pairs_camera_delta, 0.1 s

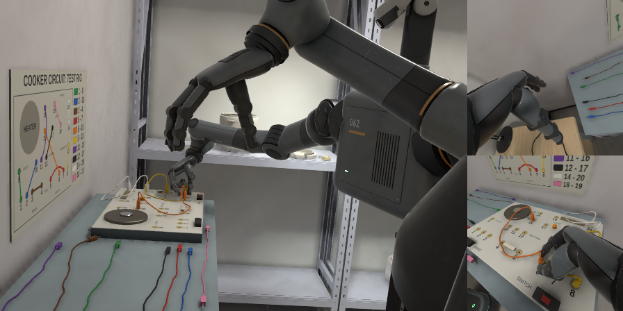R -169 123 1606, 20 90 -38, -96 11 -25, 6, tips 17 30 124, 25 63 125, 6 44 75, -13 40 67. L -27 -22 671, -8 98 17, 93 1 37, 96, tips 17 13 122, 29 -106 123, 6 -107 125, -18 -107 121. Base. Camera 468, 8 -98 -17

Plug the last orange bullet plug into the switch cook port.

R: position x=+0 y=+0 z=+0 grip=-3 thumb thumb_x=+0 thumb_y=+3 thumb_z=+0 index index_x=-1 index_y=-3 index_z=+0 middle middle_x=+0 middle_y=+0 middle_z=+0 ring ring_x=+0 ring_y=+0 ring_z=+0 | L: position x=+0 y=+0 z=+0 | base forward=+0 left=+0 turn_left=+0.0
